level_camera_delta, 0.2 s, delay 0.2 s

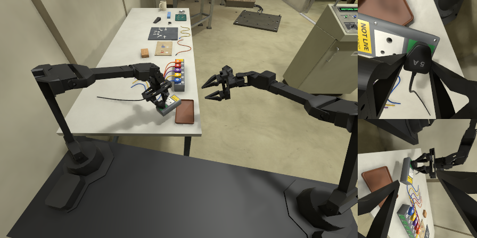R 123 470 535, -94 34 -4, -34 -94 -5, 66. L -96 568 555, 4 100 1, -74 4 -67, 39. Camera 1500, 0 78 62, 100 0 0

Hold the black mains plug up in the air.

R500500500 L527471495503545493490
